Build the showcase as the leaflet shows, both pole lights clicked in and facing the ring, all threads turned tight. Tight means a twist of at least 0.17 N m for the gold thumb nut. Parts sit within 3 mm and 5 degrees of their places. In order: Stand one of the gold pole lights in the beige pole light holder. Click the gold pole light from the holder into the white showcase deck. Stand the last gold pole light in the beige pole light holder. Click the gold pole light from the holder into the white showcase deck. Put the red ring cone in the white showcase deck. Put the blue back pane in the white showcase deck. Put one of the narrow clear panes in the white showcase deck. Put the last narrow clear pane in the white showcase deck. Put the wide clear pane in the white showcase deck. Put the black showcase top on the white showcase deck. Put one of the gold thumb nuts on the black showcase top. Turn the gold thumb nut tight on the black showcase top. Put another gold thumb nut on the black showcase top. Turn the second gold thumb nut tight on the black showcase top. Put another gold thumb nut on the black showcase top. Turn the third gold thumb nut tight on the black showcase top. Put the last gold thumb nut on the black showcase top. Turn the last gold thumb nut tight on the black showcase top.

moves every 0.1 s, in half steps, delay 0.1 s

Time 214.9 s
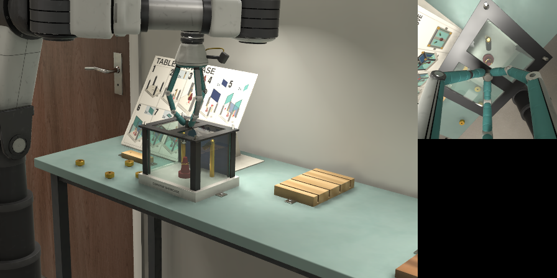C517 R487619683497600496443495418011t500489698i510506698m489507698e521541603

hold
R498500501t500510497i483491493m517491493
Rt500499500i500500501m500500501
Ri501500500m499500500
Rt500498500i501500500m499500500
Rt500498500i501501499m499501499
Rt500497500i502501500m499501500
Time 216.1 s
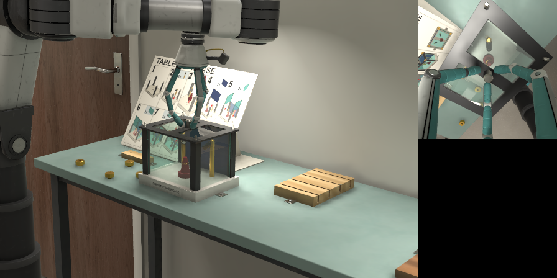C517 R487619683497600496443495418031t500478699i519511699m481511699e521542603

hold
R497498499
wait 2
R496476500500498500500
R489454502500494500500
R470440509499474498500e496468524
R445444518495450496500
R419456530491422494500
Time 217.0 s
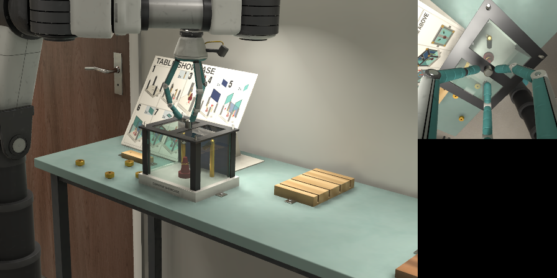C517 R486613683497600496447495415032t500478700i519511700m481511699e520539604

R399468535489404493500
R386480541485390495500
R383492543485384498500
R387512546482384502500
R394534546480386506500
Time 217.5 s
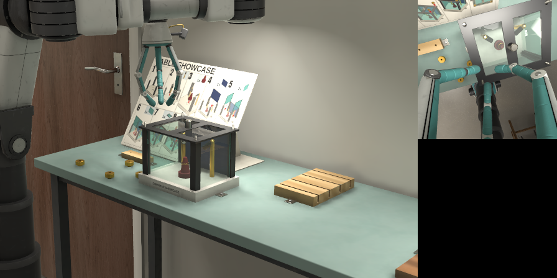C517 R464607692508599488524486404032t500478700i519511700m481511699e511534634

R411562539480402506500
R434586530483420506500e454538569
R462602515490448506500
R487608501495472503500
R504608491499488503500
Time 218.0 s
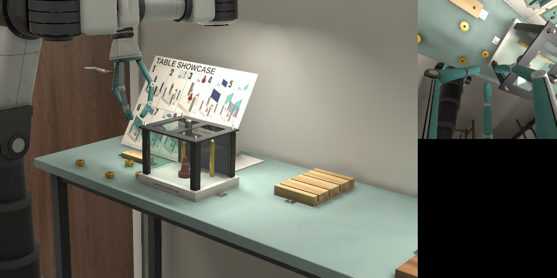C517 R449621699514597482575478437032t500478700i519511700m481511699e501540649

R512600485
R515588483
R517576482
R515562483
R512546485
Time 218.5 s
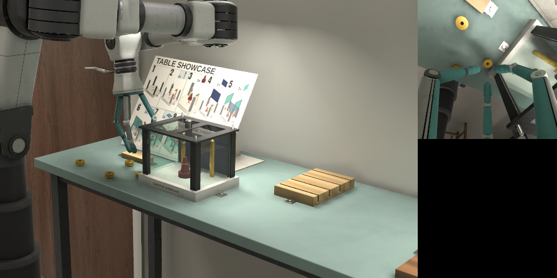C517 R452644695513597482578478441032t500478700i519511700m481511699e502553646

R508526490
hold
hold
hold
R496518500
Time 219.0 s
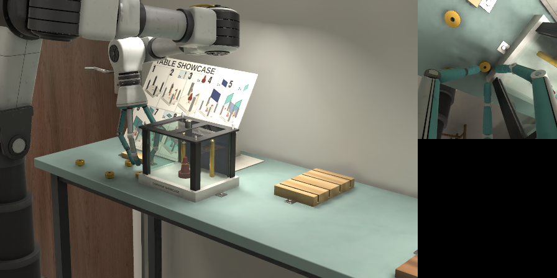C517 R454649694513597482578479441032t500478700i519511700m481511699e503554645

R494536499501500497500
R496548498
R497542499
R498528501500500500500
R497512499
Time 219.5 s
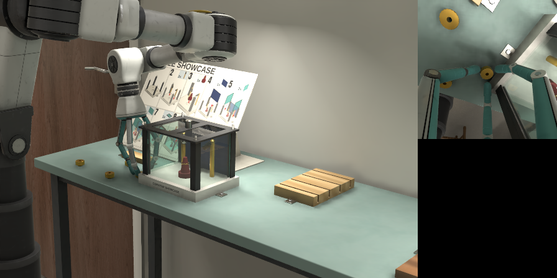C517 R453657694514597482578478441032t500478700i519511700m481511699e501559645

hold
hold
Rt500504500i495497500m503498500
hold
Rt500505500i495497500m503498500
Rt500501500i498499499m500499500
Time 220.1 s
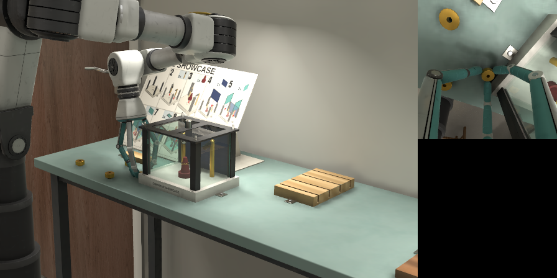C517 R453657694514597482578478441024t500482699i515509700m484510699e501559645

Rt500507498i489494496m509495497
Rt500515495i480488492m519489493
Rt500520492i475485488m525486489
Ri476486489m524487490
R497488499t500517493
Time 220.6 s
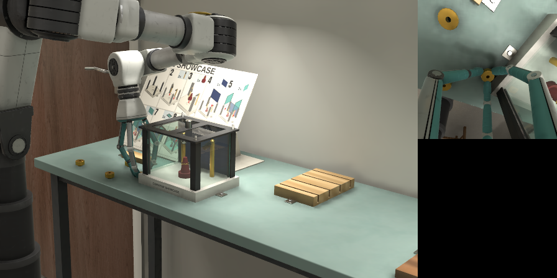C517 R454657694514597482578478441018t500485698i513507699m485509699e501559645

R497468499t500516494m524485489
R498454501
R496450500
R496462500
R497476499
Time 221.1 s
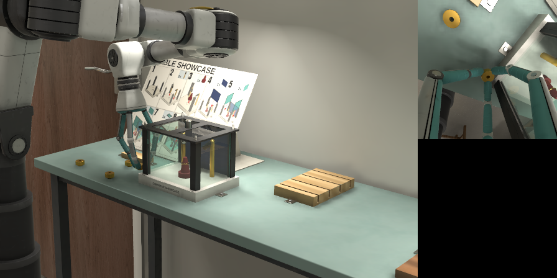C517 R454650694514597483578478441018t500486698i513507699m486509698e503555645

Ri475488489m523484489
R497496499
hold
hold
hold
hold
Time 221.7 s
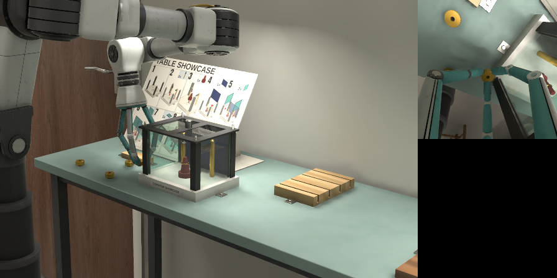C517 R454649694514597482578478441018t500486698i513507699m485508698e503555645

hold
R496500500
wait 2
R498498501t500516495i475489490
hold
R497494502
R490474506
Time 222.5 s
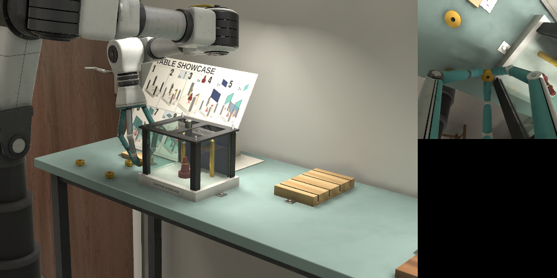C517 R453649694514597482578478441018t500485698i512507699m485508699e503555645

R483448511
R479420516
R479398516
R486380511500498500500
R499368506501492502500
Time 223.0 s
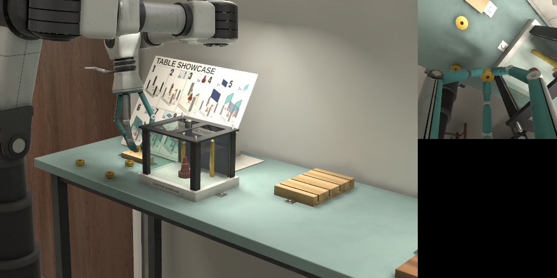C517 R450635697514597483578478441018t500485698i512507699m485508699e502546648

R529374493500470504500i477488490m525486489
R563388479501446509500
R595412471501420513500
R617434464502404515500
R626456460504392514500
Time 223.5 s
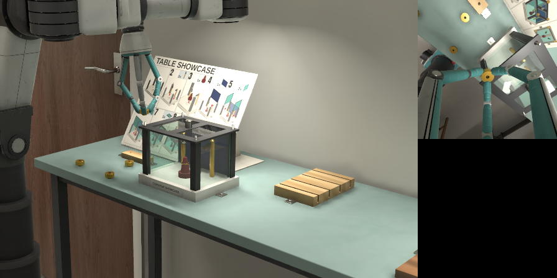C517 R459612695514598488592483465018t500485698i512507699m485508699e509535638

R631470460506386510500e554488350
R632484459506384506500e545498346
R632496462508384502500e532506349
R629508461508386497500e522516358
R624516464508390495500e512520369
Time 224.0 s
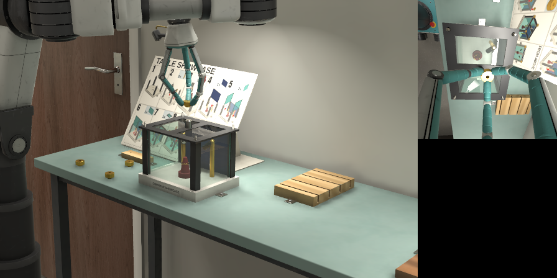C517 R488606687510599503588490546018t500485698i512507699m485508699e520533606

R607518468507404493500e504516391
R590518474507418493500
R564516481505440492500i476490490m525485488
R544516487503458493500
R522510493502478496500
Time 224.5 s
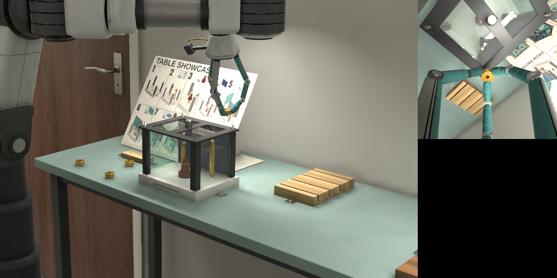C517 R513611681507599515536483592018t500485698i512507699m485508698e521537582

R508504497501490497500
hold
hold
hold
hold
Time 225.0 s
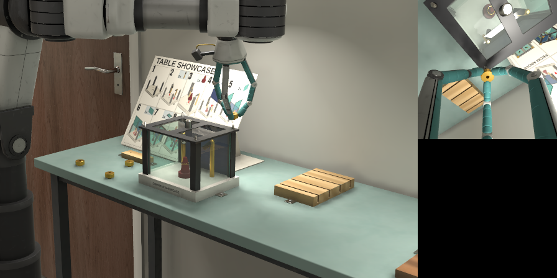C517 R515612680508598516529482594018t500485698i512507699m485508698e521537581

R496508500504500495500
R494518502506500491500
R493524500507500493500
R494522499
hold
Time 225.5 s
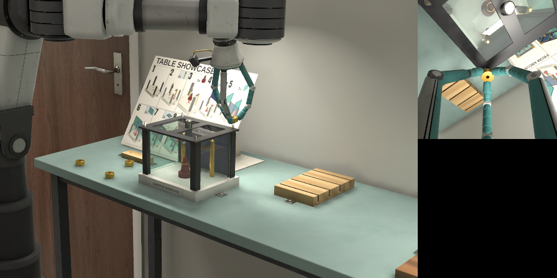C517 R515615681511597519528478593018t500485698i512507699m485508698e521538580

R497506499
R496500500
hold
hold
R496500500
R496502500499508498500
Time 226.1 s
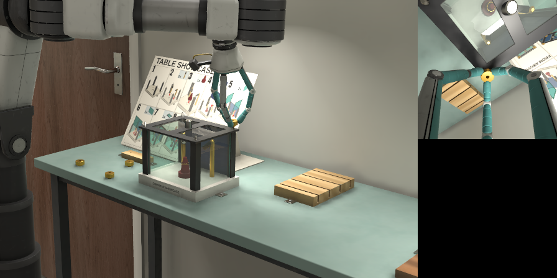C517 R515617681511597520528478593018t500485698i512507699m485508698e521539579

R495504503499548498500
R493504507498594501500
R492500510500626500500e502498567
R493498511500638500500e501496577
R496498512499642498500e498498579
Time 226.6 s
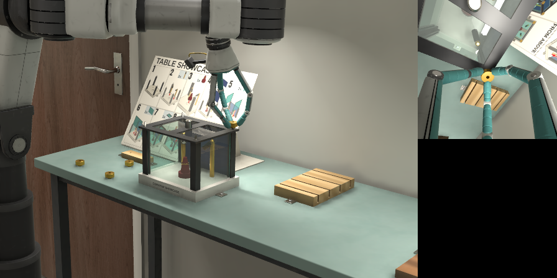C517 R515618681520598508580479557018t500485698i512507699m485508698e522539590

R498498511499644498500e495504579
R500498512499644498500
R501498509501644497500
R504498507501642497500
R506498506502642499500
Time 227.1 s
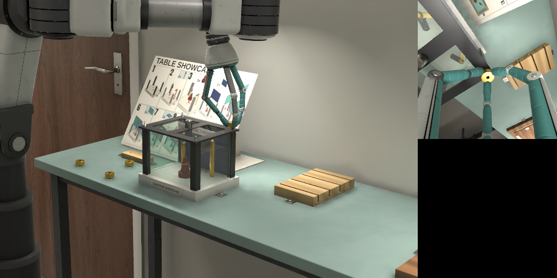C517 R515618682517597485587478456018t500486698i512508699m485509698e520541605

R507498503500642500500
R507498500500642500500
R509498499499642498500
R508498497499642498500t499515495i476489490m526484487e502516485
R506498494499644498500e505512471
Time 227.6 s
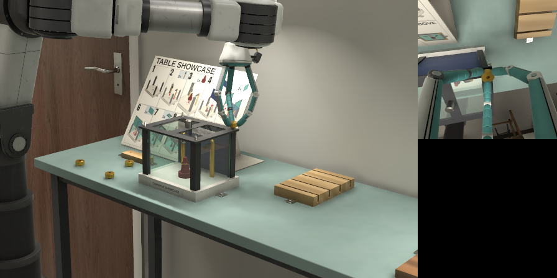C517 R516618681494597478502478402018t500486698i512508699m485509698e520545608

R505498492499644498500
R504498491500642500500
R501498490500642500500
R498498489498642501500
R496496490498642501500
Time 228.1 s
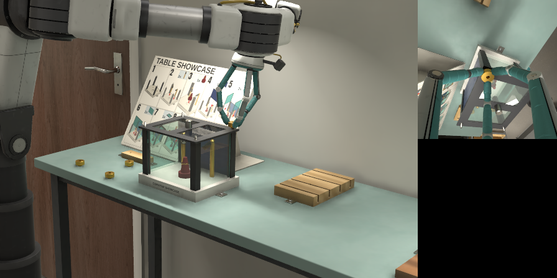C517 R516618681478598495415479452018t500486698i512507699m485509698e521548596

R494498490498642501500
R492496491500644500500e499494420
R490498492500644500500
R489496493499642503500
R488496496499640503500
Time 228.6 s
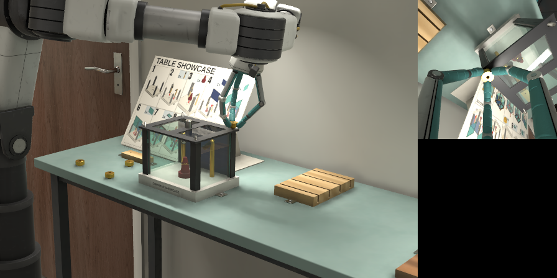C517 R515618680485598517418479553018t500485698i512507699m485509698e521547579

R487496499499634503500
R490496499501596502500
R491496501501550502500
hold
R496496500500504500500
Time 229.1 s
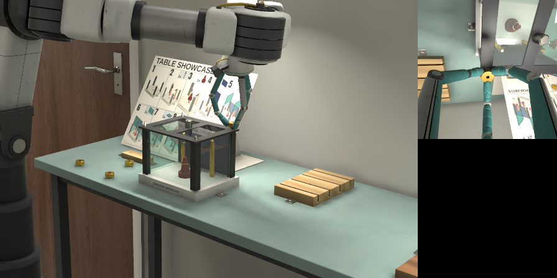C517 R515618680497597523466478591018t500485698i512507699m485508698e520546575

hold
hold
R496496500500496500500t499512496i481492493m521487490
R496494500499486498500t500505499i493497498m508495497
R499494503493446497500t500499500i501500500m500501500
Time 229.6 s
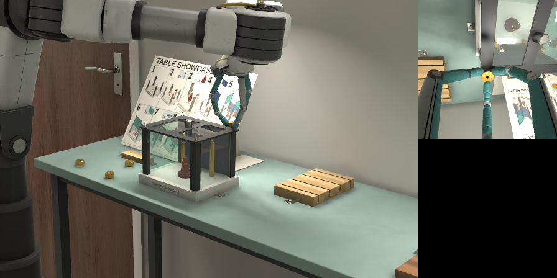C517 R515618680497597522465478591018t500485698i512507699m485508698e520546575

R502494506490404495500t500499500i501500500m499501500
R503496508487372491500t500499500i502500500m500501500e505498553
R501496509488362489500t500499500i502501500m499502500e505494563
R497496507489358486500t500498500e503492557
R494498506492358484500t500498499i501500499m500500499
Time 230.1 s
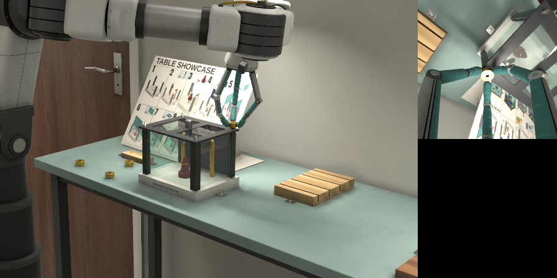C517 R515617681490599509409487540025t500482699i516509699m482510699e521546584

R493498504497358483500
R492496503499358484500t500499500i503501500m500500501
R494496502503358486500t500499501m499501501
R494496499504358491500t500499501i502501501m499501501e501488502
R497498499503358493500t500499501m499501500
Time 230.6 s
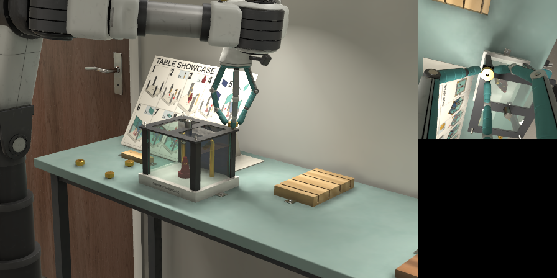C517 R515617681499600500428499431029t500479699i518510699m482511699e521544592

R497498499501358497500t500499500i501501500
R497498499502358499500t500499500
R497498499500358500500m499500500
R497498499500358500500
R496498500500358500500
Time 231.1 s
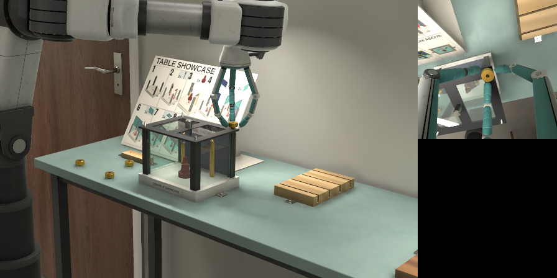C517 R515617681500600500527500404031t500478699i519511699m481511699e521543592

R496498500500358500500e500496493
R497496499500358500500
R497496499500358500500
R497498499500358500500
R496498500500356500500
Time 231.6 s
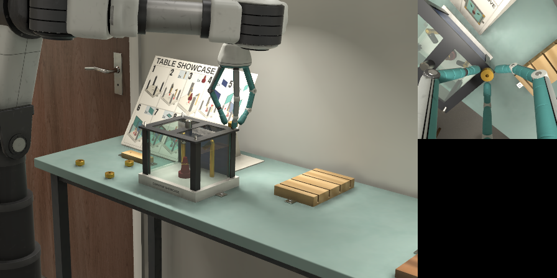C517 R515617681500600500598500478031t500478699i519511699m480511699e521543592

R497498499500356500500
R497498499500358500500e501496497
R497498499501358502500
R497496499501358502500
R497496499500366500500
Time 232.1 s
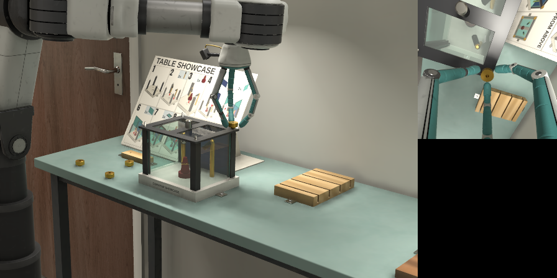C517 R515617681499600500565500576031t500478699i519511699m480511699e521542592

R496496500502406499500
R496498500500450500500
R496498500500484500500
R497498499
hold
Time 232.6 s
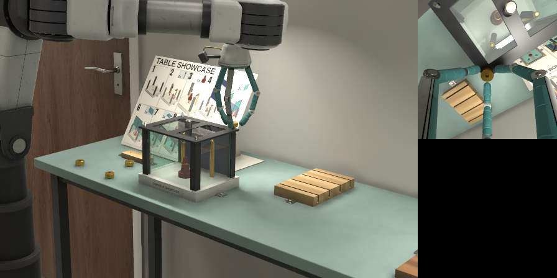C517 R515617681500600500528500596031t500478699i519511699m480511699e521542592

Rt500501500i498499500m502499500
Rt500503500i496498500m504498500
R498496501500504500500
R498496501500508500500t500503500i497498500m504498500
R497496499500514500500t500503501i497498501
R496498500500530500500t500501500i499499500m501499500
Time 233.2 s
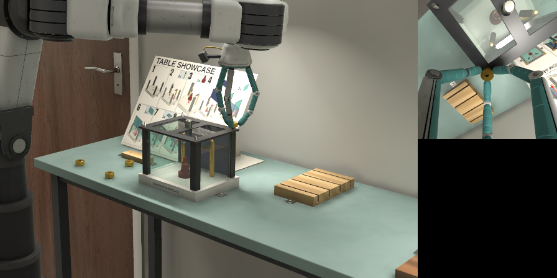C517 R515617681499600500531500595023t500481699i515509699m485509699e521542592

R496498500500550500500t500507497i490494496m509494496
R497498499499584498500t500514494i481490491m518489492e500496500
R497498499499612498500t500517494i477488490m523486490
R497496499499632498500i477490491
R497496499500638500500i477491491m521486491
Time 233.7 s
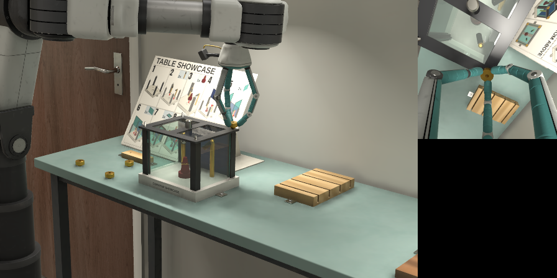C517 R515618681500600500576500565018t500484698i514506698m487509698e521542592

R497496499500640500500t500515495
R497496499500640500500i477492491m521485491
R497496499500640500500e500500493
R497496499500640500500
R497496499499640498500
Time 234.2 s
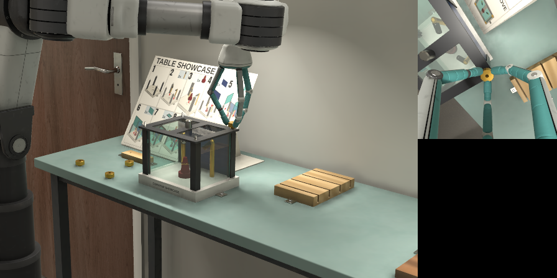C517 R515618681499600500594501465018t500484698i513506698m487508698e521543592

R496496500499640498500
R496498500500640500500
R496498500500640500500e500500493
R496496500500640500500t500514495i477492491m522484490
R496496500500640500500
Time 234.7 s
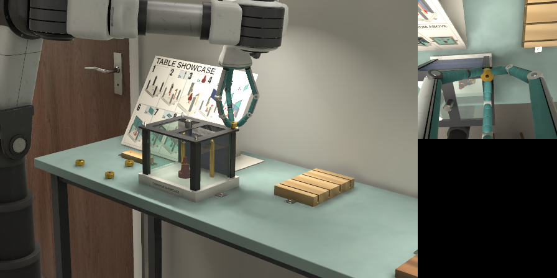C517 R516618681500600500515500401018t500485698i513507698m486508699e521544592

R496498500500640500500
R496496500500640500500
R496496500500640500500
R496496500500640500500e500500500
R497498502500640500500
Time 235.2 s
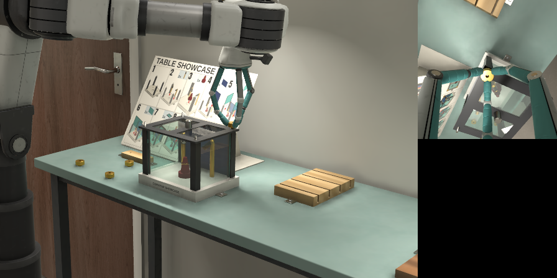C517 R515618681500600500415500447018t500485698i513507698m486508699e521544592

R497496502498640501500
R497496502498640501500i476493491
R497498502500640500500
R497498502499640498500
R497496502499640498500e500500500
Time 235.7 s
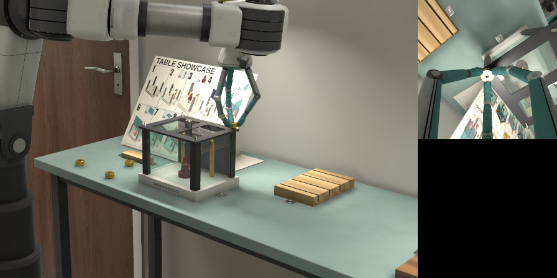C517 R515618681499600500408499539018t500485698i513508698m486508699e521545592

R498498504500640500500
R499498503500632500500
R498496501500594500500
hold
hold
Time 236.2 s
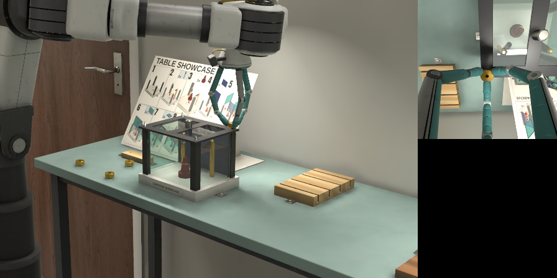C517 R515618681499600500476500597018t500484698i512508698m486507699e521545592

Rm523486490
hold
Rt500511497i483494494m518490493
R498498501500496500500t500504499i494498498m506496498
R498498501500486500500t500499500i501500500m499500500
R498498501500448500500t500499500i501501500
R498498501502408499500t500499500i501501500m498501500
